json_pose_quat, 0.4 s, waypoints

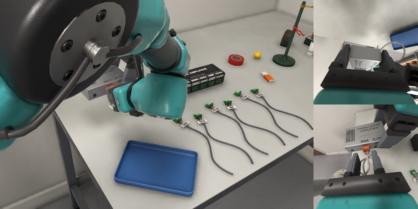R 657 7 159, 11 88 -46, 99 -13 -1, 31. L 722 82 152, -34 5 -94, -14 -99 0, 75. Camera 293 -460 574, 58 54 -61, 71 -71 5
{"right": {"position": [0.657, 0.007, 0.159], "rotation": [0.347, -0.642, -0.562, -0.390], "gripper": 0.031}, "left": {"position": [0.722, 0.082, 0.152], "rotation": [0.012, -0.982, 0.068, 0.176], "gripper": 0.075}}

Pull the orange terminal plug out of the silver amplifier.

{"right": {"position": [0.664, 0.032, 0.137], "rotation": [0.340, -0.643, -0.563, -0.392]}, "left": {"position": [0.722, 0.082, 0.153], "rotation": [0.012, -0.982, 0.068, 0.178], "gripper": 0.065}}
